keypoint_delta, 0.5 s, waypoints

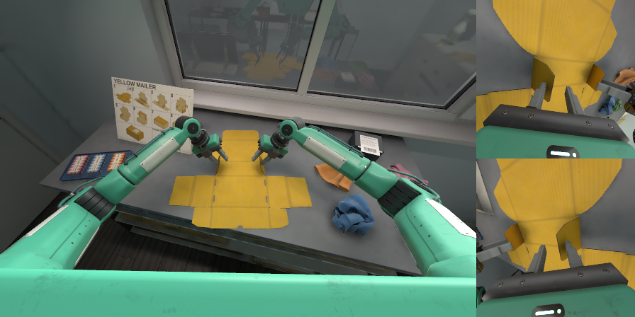R 90 604 493, -48 88 1, 88 48 -1, 40. L -74 602 494, 50 87 -1, 87 -50 1, 40. Base. Head 1 50. Camera 677, 0 77 64, 100 0 0

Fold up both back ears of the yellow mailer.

R453535501540529499540507499 L548536499461529501460507501 B500500500
